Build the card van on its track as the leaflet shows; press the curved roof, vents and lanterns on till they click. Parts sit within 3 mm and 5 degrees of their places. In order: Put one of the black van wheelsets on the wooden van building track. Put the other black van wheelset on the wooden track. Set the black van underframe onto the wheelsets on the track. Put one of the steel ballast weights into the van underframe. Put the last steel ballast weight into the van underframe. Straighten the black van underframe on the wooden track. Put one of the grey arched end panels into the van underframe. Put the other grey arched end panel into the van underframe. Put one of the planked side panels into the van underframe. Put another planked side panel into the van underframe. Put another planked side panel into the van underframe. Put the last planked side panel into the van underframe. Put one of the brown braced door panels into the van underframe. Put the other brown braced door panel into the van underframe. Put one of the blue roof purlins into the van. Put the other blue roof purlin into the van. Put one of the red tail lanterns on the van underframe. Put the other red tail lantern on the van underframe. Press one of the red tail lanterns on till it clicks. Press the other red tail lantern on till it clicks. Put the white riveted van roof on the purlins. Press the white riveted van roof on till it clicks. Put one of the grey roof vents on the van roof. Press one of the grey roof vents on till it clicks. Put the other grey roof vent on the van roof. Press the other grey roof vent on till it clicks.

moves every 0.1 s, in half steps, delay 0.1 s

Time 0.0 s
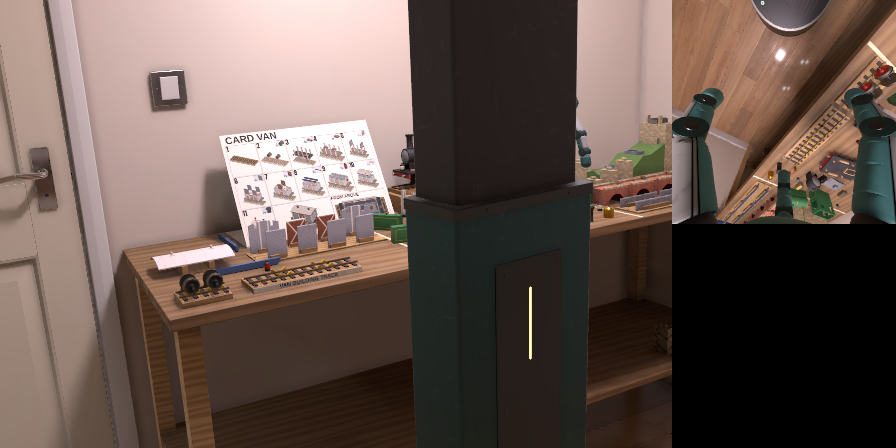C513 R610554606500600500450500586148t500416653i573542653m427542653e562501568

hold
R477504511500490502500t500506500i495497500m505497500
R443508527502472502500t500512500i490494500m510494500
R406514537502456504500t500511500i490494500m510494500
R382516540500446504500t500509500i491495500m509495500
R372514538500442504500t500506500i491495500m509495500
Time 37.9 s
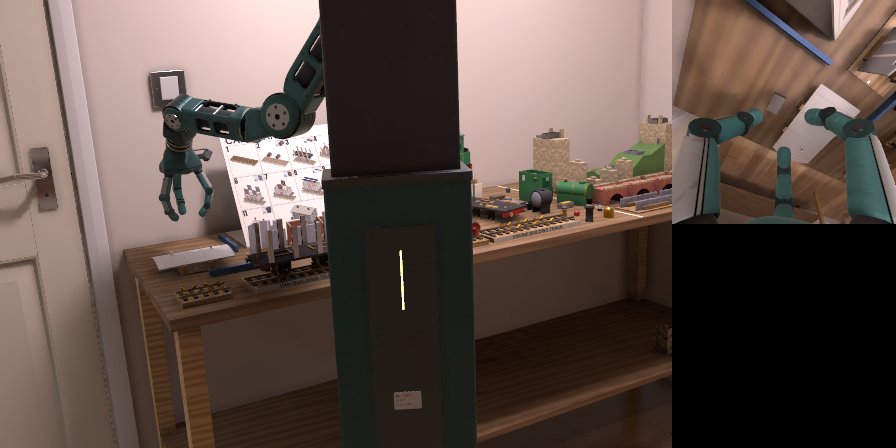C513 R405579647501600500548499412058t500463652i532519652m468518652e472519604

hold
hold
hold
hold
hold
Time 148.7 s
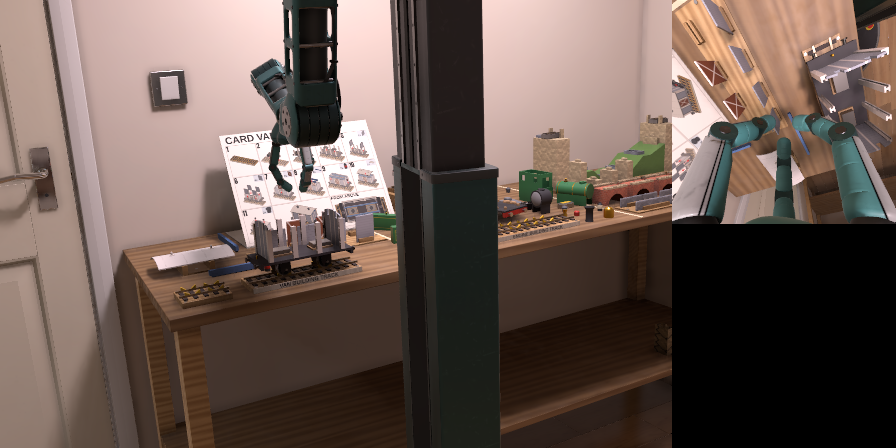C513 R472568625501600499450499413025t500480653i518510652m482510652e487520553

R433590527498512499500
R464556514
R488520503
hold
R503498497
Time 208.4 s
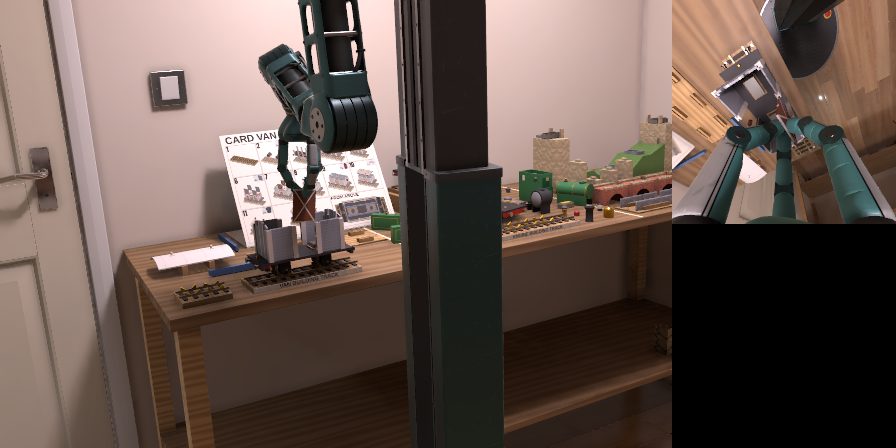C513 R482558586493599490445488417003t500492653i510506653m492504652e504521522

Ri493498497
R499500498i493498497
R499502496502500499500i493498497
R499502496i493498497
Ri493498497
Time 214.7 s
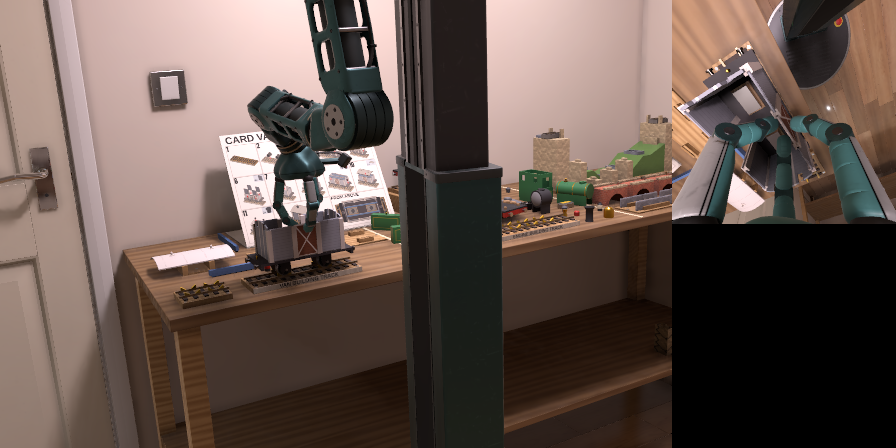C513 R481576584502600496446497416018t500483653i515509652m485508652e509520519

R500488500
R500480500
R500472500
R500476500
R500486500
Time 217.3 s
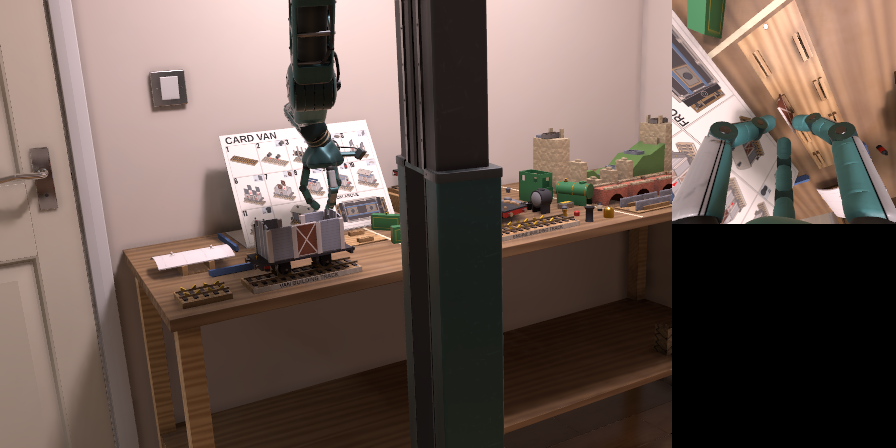C513 R488583661498600502444501417024t500480653i518510652m482510652e489509582

hold
hold
R498518501t500505500i496498500m504498500
R498532499500498500500
R498530499t500505500i496498500m504498500
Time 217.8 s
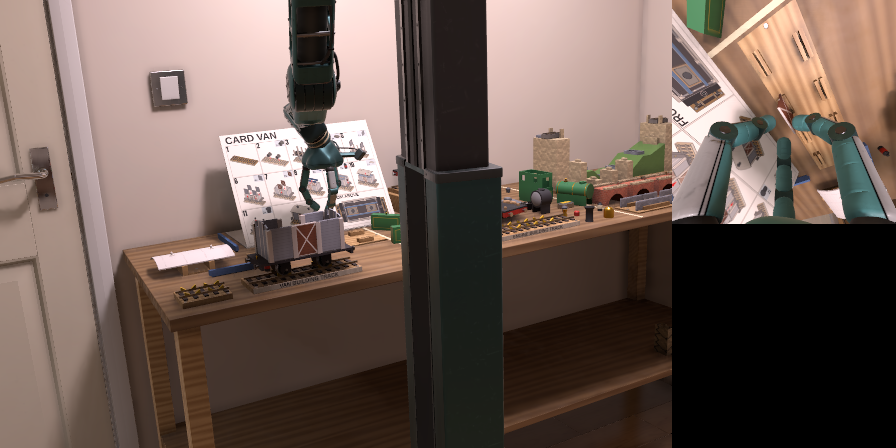C513 R488585661499600502444501417021t500482653i516509652m484509652e489508583

R498520501t500505500i496497500m504497500
R501512502t500505500i496498500m504498500
Rt500505500i496497500m504497500
Rt500505500i495497500m505497500
R499498498t500505500i495497500
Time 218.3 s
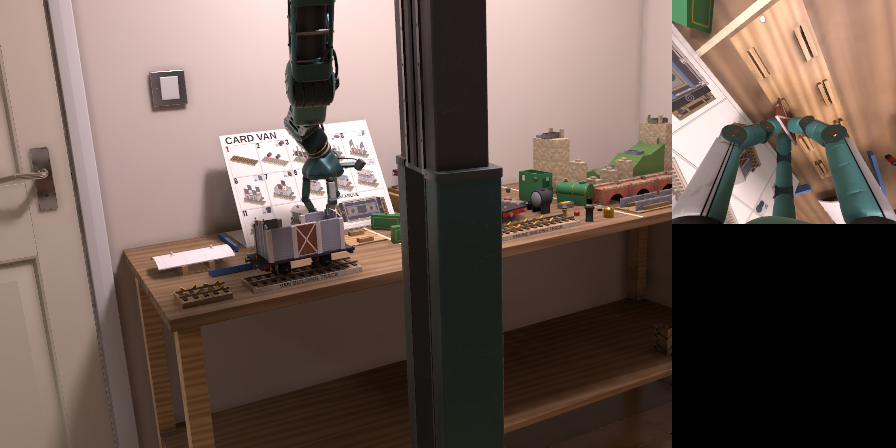C513 R488589661498600502445501417007t500489653i511506653m489506653e489507584

Rt500500499i500500499m505497500
Rt500502499i497498498m504498499
Rt500505497i493496496m505497497
Rm503498497
hold
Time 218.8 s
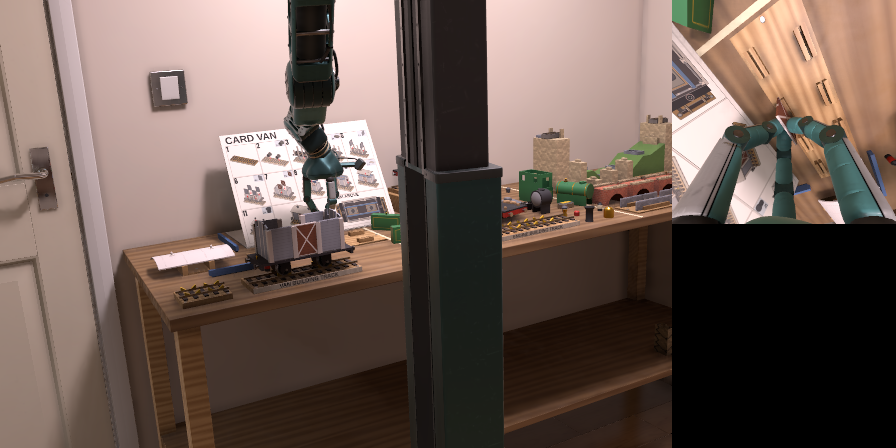C513 R488589661498600502445501417003t500492652i510506653m493504653e489508584

Rt500504499
R500496500m504498498
R501478502
R499460496
R492448465501502502500
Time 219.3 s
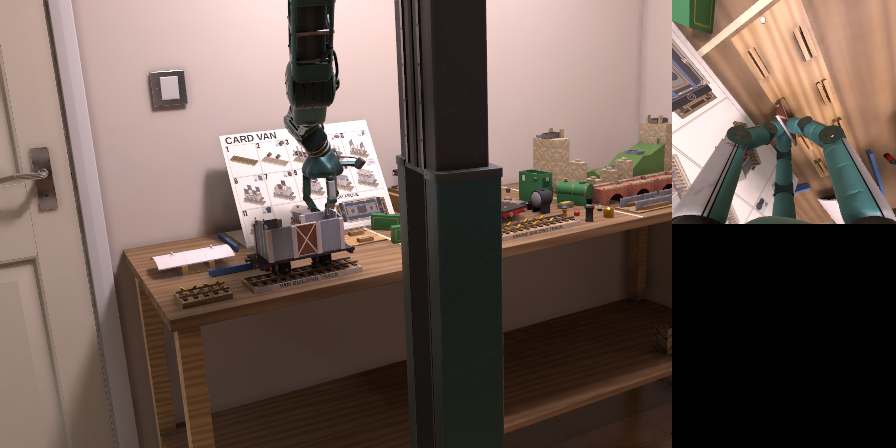C513 R488586661498600502445501417003t500492653i510506653m492504652e489509582

R482444430497504503500
R475440399495504505500
R472438381493504506500
R469440370491504507500
R467440370491502505500
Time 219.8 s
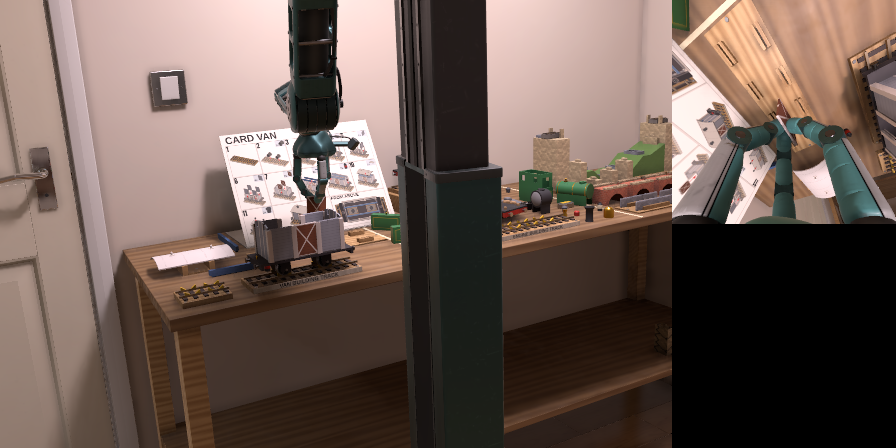C513 R483571638495600500442497419003t500492653i510506653m492504652e491520558

R467440370491500507500
R469440370491498507500
R474458389493496506500
R480482416495496504500
R488496451
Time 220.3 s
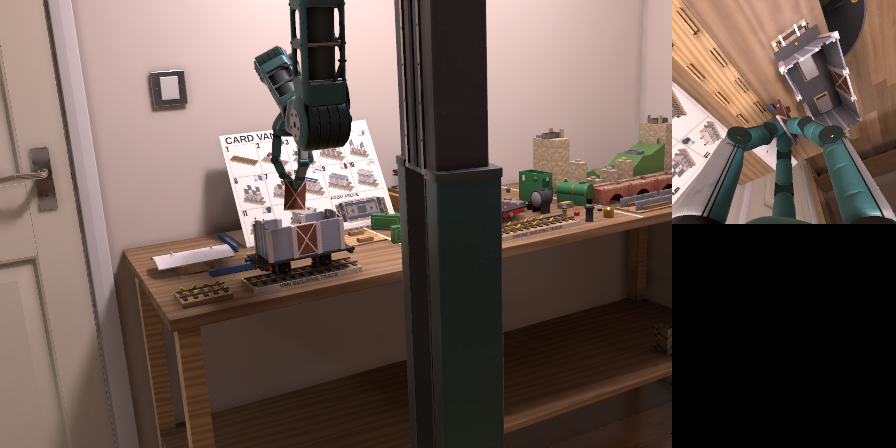C513 R475557607490599495443490418003t500492653i510506653m492504652e496523538

R495500483496498501500m504499498
Rm504499498
Rm504499498
Rm504499498
R498504501499498498500m504499498
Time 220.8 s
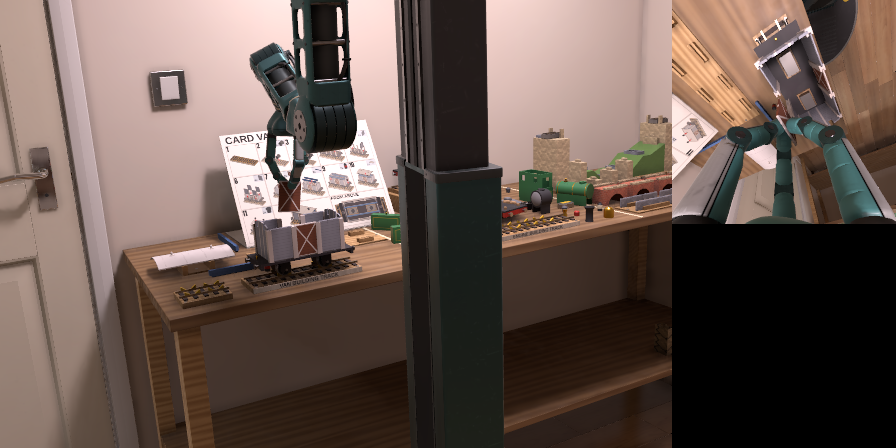C513 R474557603489599493445489418003t500492653i510506653m492504652e496523537

R496510501498496494500m504499498
R497510503498496494500m504499498
R499504502m504499498
Rm504500498
Rm504500498
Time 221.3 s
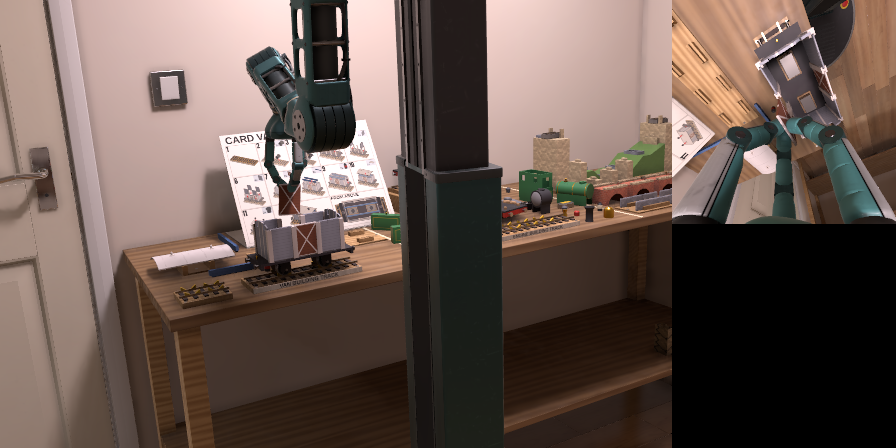C513 R473559603493599492446489417003t500492653i510506653m492504652e496523538

Rm504500498
Rm504500498
Rm504500498
R501500498m504500498
R503500497502500499500m504500498
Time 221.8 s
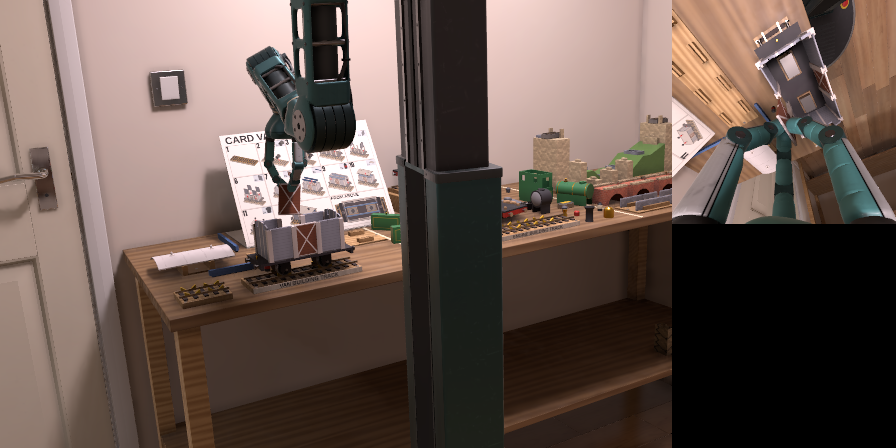C513 R473558603493599492446489416003t500492653i510506653m492505652e496523538

Rm504500499
Rm504500499
Rm504500499
Rm504500498
Rm504500498
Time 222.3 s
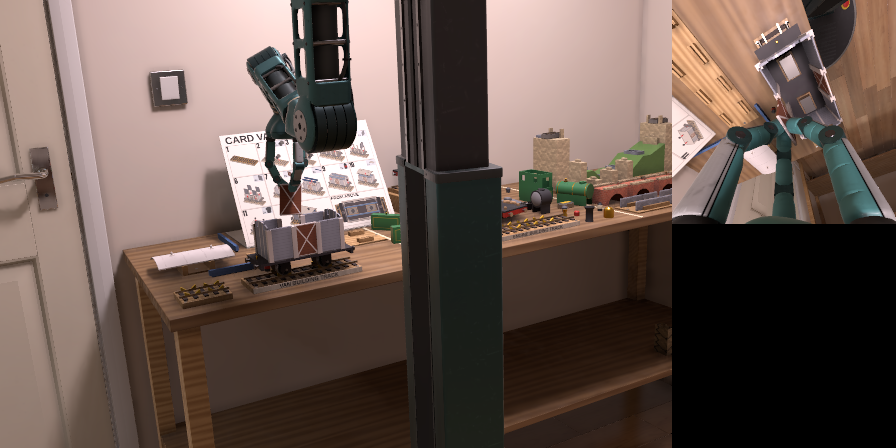C513 R474558603493600493446490416003t500492653i510506653m492505653e496523537

R498502501m504500498
R498502499502500501500m504500498
Rm504500498
Rm504500498
Rm504500499
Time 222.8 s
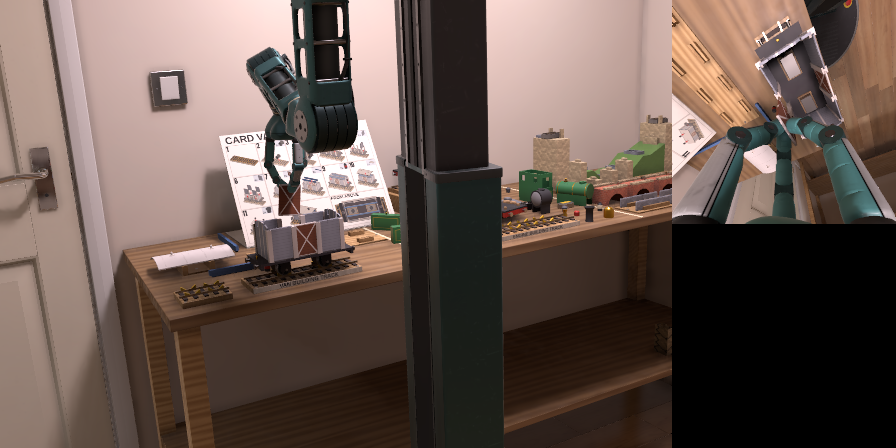C513 R473559603492600494446491416003t500492653i510506653m492505652e496523536

Rm504500499
Rm504500499
R502500499499500498500m504500498
R502498499m504500498
R501498502499500498500m504500498
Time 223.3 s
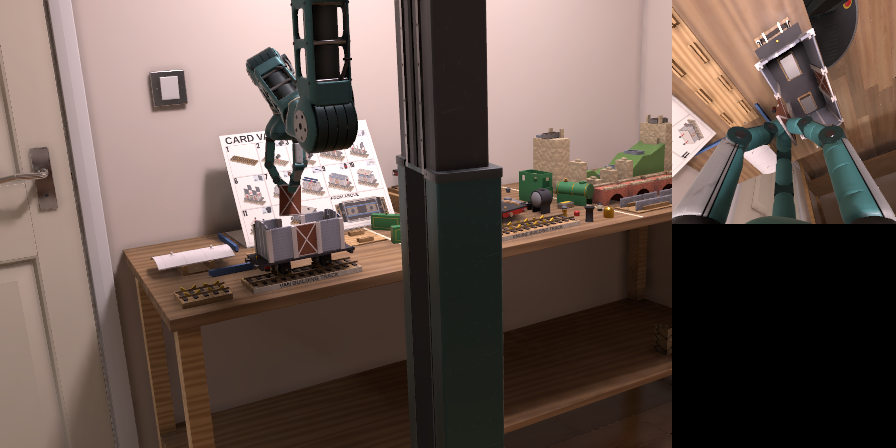C513 R474559603493600494446491416003t500492653i510506653m492505652e496523537

Rm504500498
R500500500m504500498
Rm504500498
Rm504500499
R500502500m504500499
Rm504500499
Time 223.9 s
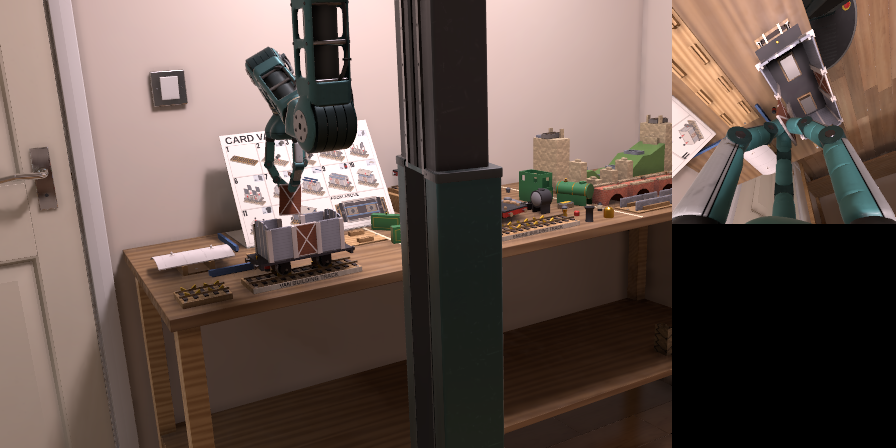C513 R474559603493600494446491416003t500492653i510506653m492505653e496523537

R500504500m504500498
R500506500m504500498
Rm504500498
Rm504500498
Rm504500498
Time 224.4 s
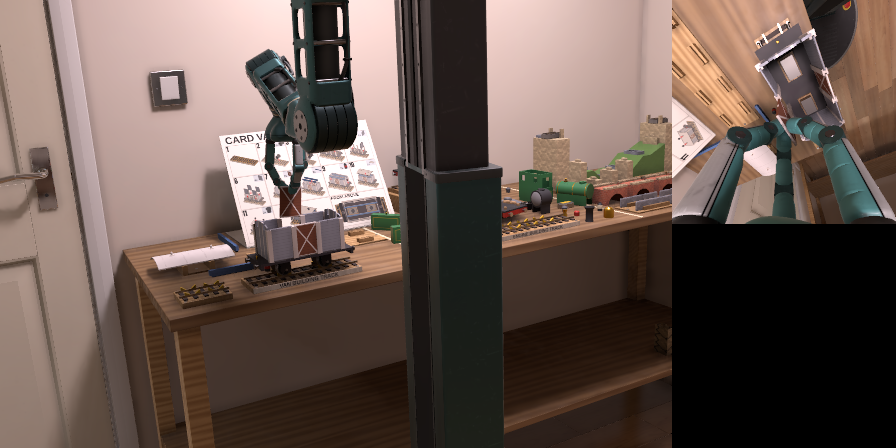C513 R474560603493600494446491416003t500492653i510506653m492505652e496523537

Rm504500498
Rm504500499
R502502501m504500499
R503502503m504500499
R502504501m504500498
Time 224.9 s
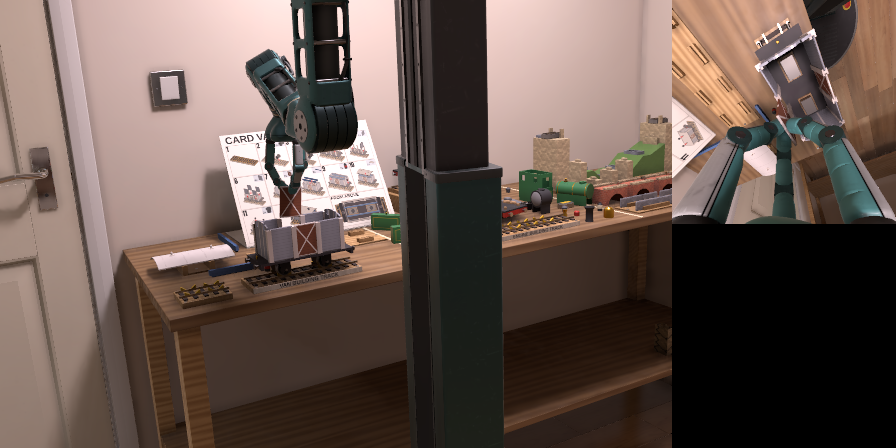C513 R474560603493600494446491416003t500492653i510506653m492505653e496523537

R501504502m504500498
R500508500m504500498
R500508500m504500498
Rm504500499
Rm504500499
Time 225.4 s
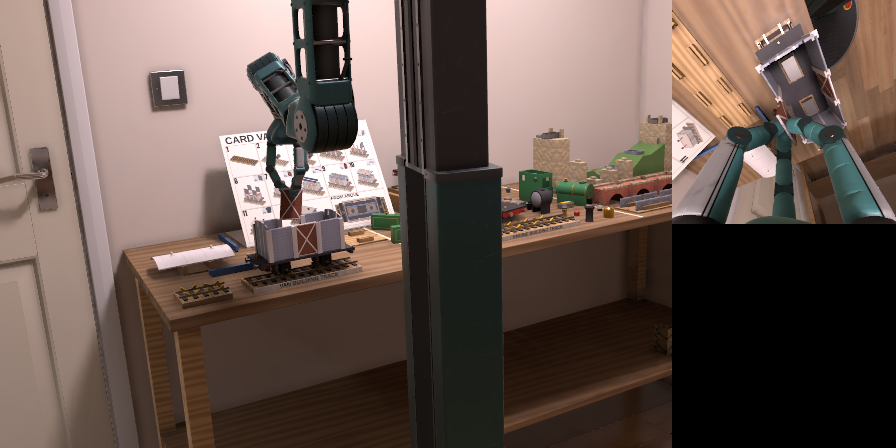C513 R474561603493600494446491416003t500492653i510506653m492505652e497523536

Rm504500499
Rm504500498
R498502499501500496500m504500498
R492504494506500484500m504500498
R486510494510500476500m504500498
R488518495509500481500m504500499
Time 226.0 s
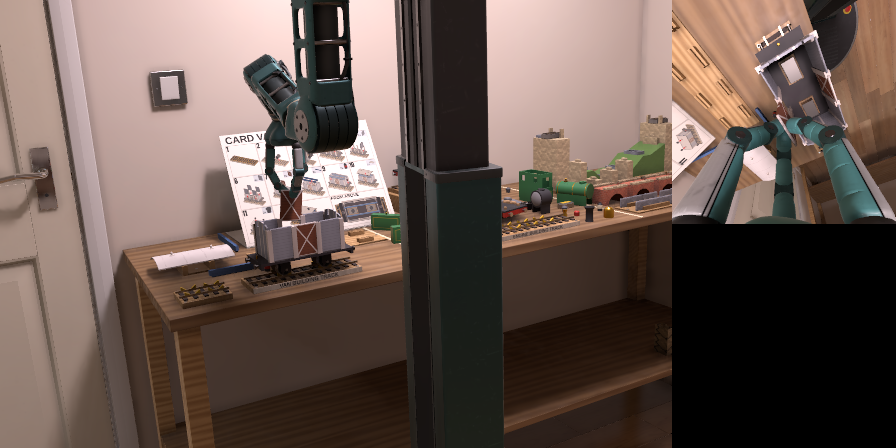C513 R473562603501600496445497416003t500492653i510506653m492504652e496523536

R493526498505500488500m504500499
R498536499m504500499
R499540498m504500498
R502540499m504500498
R500534500m504500498
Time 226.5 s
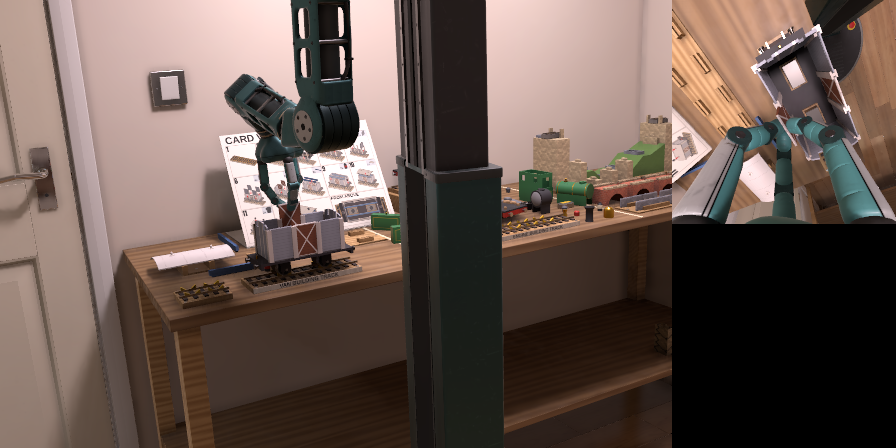C513 R472570602508600499446504416003t500492653i510506653m492504653e497523536

R500526500m504500498
R500518500m504500499
Rm504500499
Rm504500499
Rm504500498
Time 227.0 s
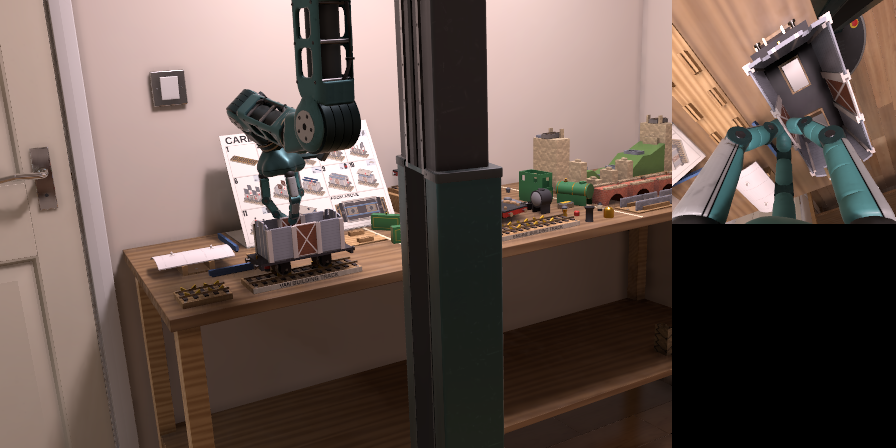C513 R472575602508600499446504416003t500492653i510506653m492504653e497523535

Rm504500498
Rm504500498
Rt500502499i496497498m503500499
Rt500501500i499499500m501500500
Rt500499500i501500500m499500500
Rt500498500i501501500m499501500
Rt500498500i502501500m498501500
Rt500497500i502501500m497502500
Rt500492500i505503499m493504500
